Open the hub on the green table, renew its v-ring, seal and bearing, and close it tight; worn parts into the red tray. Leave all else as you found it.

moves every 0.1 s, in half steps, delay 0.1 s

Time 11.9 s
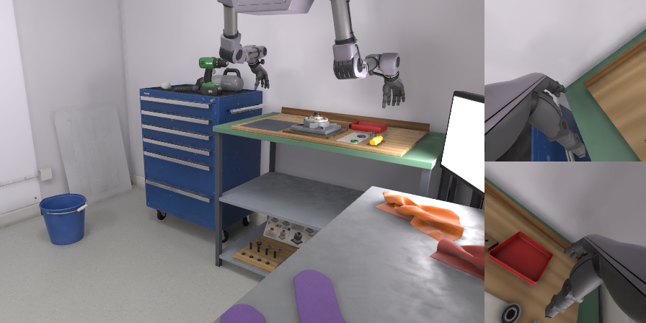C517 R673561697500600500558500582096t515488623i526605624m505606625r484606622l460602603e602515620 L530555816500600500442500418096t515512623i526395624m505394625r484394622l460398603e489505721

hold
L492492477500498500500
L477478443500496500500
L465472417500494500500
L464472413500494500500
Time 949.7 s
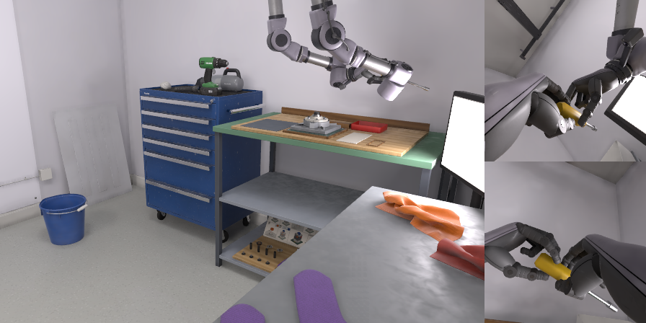C517 R661526655530535589543412520022t515527624i522564625m505564625r488543556l472540551e574490585 L653524659585529456491590543022t514472624i522437625m505435625r489460562l473462556e542492691

Lm500519491r500499497l500500498
hold
Lr500499497l500499498
hold
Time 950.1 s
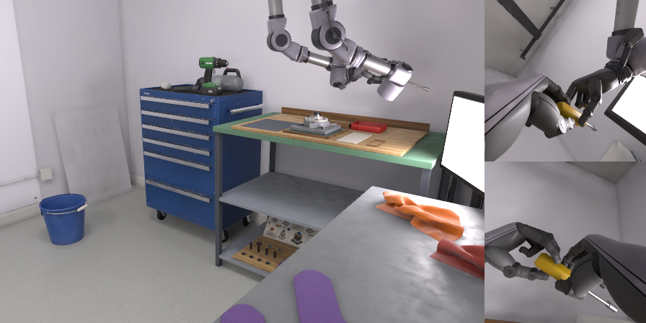C517 R661526655530535589543412520022t515527624i522564625m505564625r488543556l472540551e574490585 L653524659585530456491590543022t514472624i522436625m505435625r488459558l473462554e542492691

hold
Lt506462483r500499499l500499498
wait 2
Rt503521494i499489497m500491497
Rt500499500i500499500m500499500
Ri500501500m500501500
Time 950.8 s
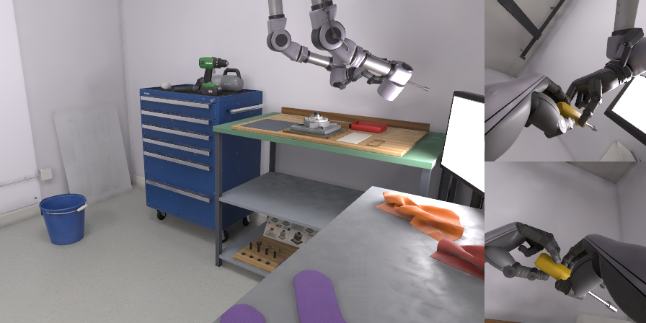C517 R661526655530535589543412520022t515527624i522564626m505564625r488543556l472540551e574490585 L653524659585530456491590543022t514472624i522436625m505435625r488458556l472461551e542492691

hold
Rt500501500i500501500m500501500
Rt500500499i500501500m500501500
Rt500496500i500505500m500505500
Rt500493500i501508500m500509500r500498505l500499504
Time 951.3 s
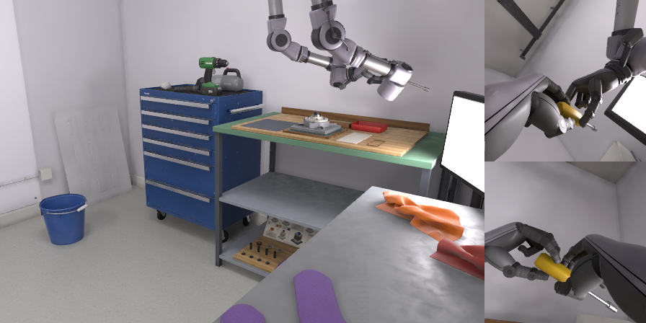C517 R661526655530535589543412520028t515524624i522566626m505566625r488543556l472540551e574490585 L653524659585530456491590543022t514472624i522436625m505435625r488458556l472461551e542492691

Rt500492500i501510499m500511500r500499505
Rt500492500i501510500m500511500r500499505l500499504
Rt500495500m500506500r500499505l500499504
Rr500499505l500499504
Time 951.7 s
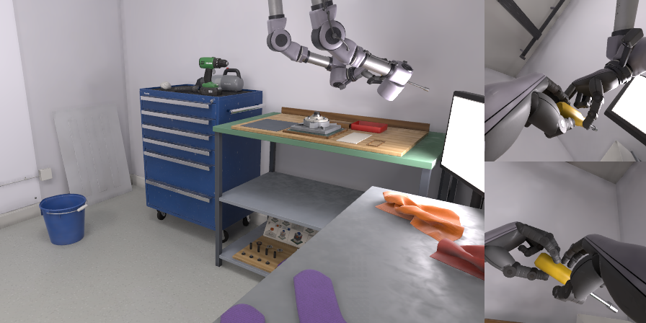C517 R661526655530535589543412520050t515514624i523579626m505580625r489541562l473539555e574490585 L653524659585530456491590543022t514472624i522436625m505435625r488458556l472461551e542492691

Rl500499503
hold
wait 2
B497497500
B491490500
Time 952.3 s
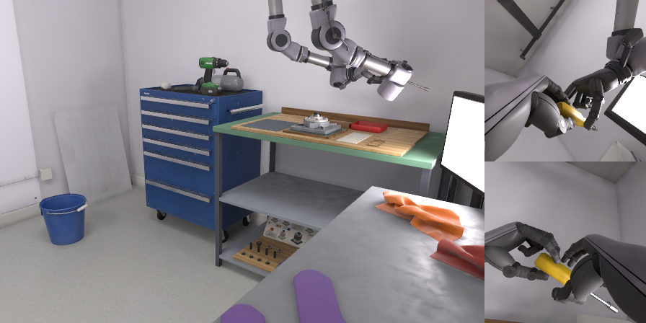C517 R661526655530535589543412520052t515513624i523580626m505580625r489540566l473538559e574490585 L653524659585530456491590543022t514472624i522436625m505435625r488458556l472461551e542492691

B482480500
B473470500
B466461500
B462456500
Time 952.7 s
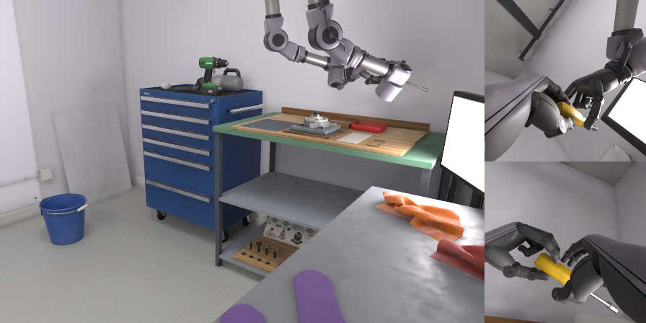C517 R656526646530535589543412520052t515513624i523580626m505580625r489540566l473538559e568490576 L648524650585530456491590543022t514472624i522436625m505435625r488458556l472461551e537492682

B458452500
B458453500
B461456500
B466461500
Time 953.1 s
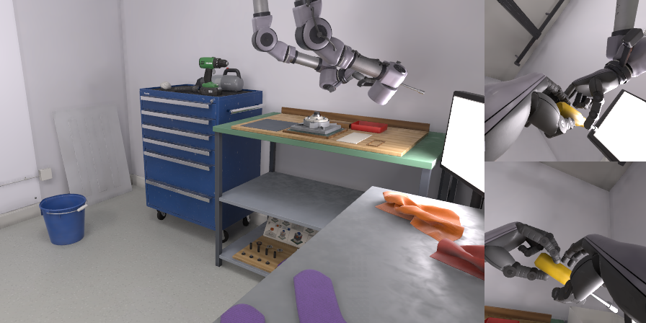C517 R642526624530535589543412520052t515513624i523580626m505580625r489540566l473538559e555490554 L634524628585530456491590543022t514472624i522436625m505435625r488458556l472461551e523492660

B473469500
B481478500
L503498503501502498500 B490489500
hold
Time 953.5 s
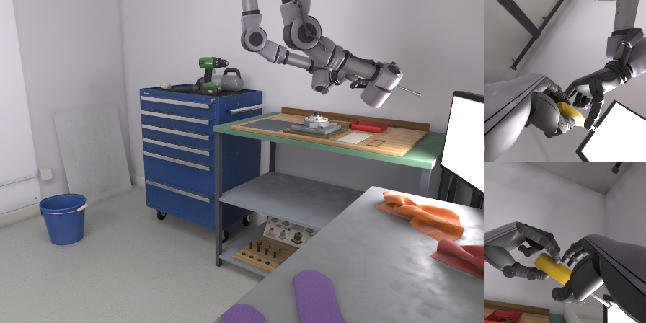C517 R632526608530535589543412520052t515513624i523580626m505580625r489540566l473538559e545490538 L624524612585530456491590543022t514472624i522436625m505435625r488458556l472461551e513492644

hold
L501500503
hold
hold
